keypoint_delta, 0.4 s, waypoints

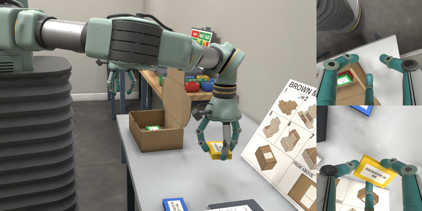R 173 359 787, 1 100 0, -7 0 100, 55, tips 0 -33 146, 32 18 146, -31 18 146. L -152 333 1300, 0 100 0, -36 0 93, 52, tips 0 34 146, 29 -17 147, -30 -17 146. Base. Camera 478, 1 29 96, 100 -2 0

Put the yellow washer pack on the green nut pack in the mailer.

R399497638505500516491501485t500507498i488495497m512496497 L500500500502500496499500504t500500500i500500500m499500500 B500500500
